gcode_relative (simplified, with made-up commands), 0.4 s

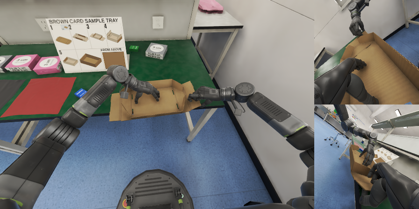R 486 -240 32, 15 46 -88, 28 83 48, 20, tips 17 22 107, 17 71 107, 6 44 75, -10 40 66, -22 39 60. L 541 -1 15, 1 -3 -100, -8 100 -3, 96, tips 15 12 122, 21 -105 124, 4 -106 125, -12 -106 122, -28 -104 103. Base. Head -6 46. Camera 147 -10 530, 57 -7 -82, -10 -99 1

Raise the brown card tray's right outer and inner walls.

T1 G91 G1 X1.0 Y3.0 Z9.7 A0.0 B0.0 C0.0 S17.5
T1 M100 (thumb) 0.4 1.2 -0.2
T2 G91 G1 X0.0 Y0.0 Z0.0 A0.0 B0.0 C0.0 S88.2
